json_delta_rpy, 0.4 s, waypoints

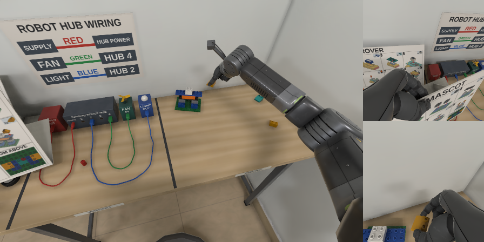R 689 -246 152, 27 36 -89, 80 -60 0, 15, tips 15 26 124, 15 67 125, 7 45 63, -10 43 56, -22 42 51. L 438 579 352, -13 -64 -76, -94 -16 29, 0, tips 15 -40 124, 21 -53 125, 4 -51 124, -12 -49 122, -28 -50 110. Base. Head -9 45. Camera 97 -11 572, 66 -11 -74, -16 -99 1

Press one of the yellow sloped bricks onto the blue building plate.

{"right": {"position": {"x": 29.0, "y": 98.0, "z": -3.4}, "rotation": {"roll": 0.2, "pitch": -0.1, "yaw": 14.0}, "grip": 0.00, "thumb": {"thumb_x": 1.0, "thumb_y": 16.0, "thumb_z": -4.6}, "index": {"index_x": 2.4, "index_y": -16.2, "index_z": -4.5}, "middle": {"middle_x": 0.0, "middle_y": 0.1, "middle_z": 0.0}, "ring": {"ring_x": -0.1, "ring_y": 0.3, "ring_z": -0.2}, "little": {"little_x": 0.4, "little_y": 0.0, "little_z": 0.0}}, "left": {"position": {"x": -0.1, "y": 0.1, "z": 0.6}, "rotation": {"roll": 0.0, "pitch": 0.1, "yaw": 0.0}, "thumb": {"thumb_x": 1.3, "thumb_y": -37.9, "thumb_z": -22.0}, "index": {"index_x": -2.5, "index_y": 24.8, "index_z": -13.8}, "middle": {"middle_x": 0.4, "middle_y": 5.8, "middle_z": -3.2}, "ring": {"ring_x": 1.0, "ring_y": 6.1, "ring_z": -2.9}, "little": {"little_x": 0.1, "little_y": -0.6, "little_z": 0.0}}, "base": {"forward": 0.2, "left": -0.1, "turn_left": 0.0}, "head": {"pan": 0.1, "tilt": -0.1}}
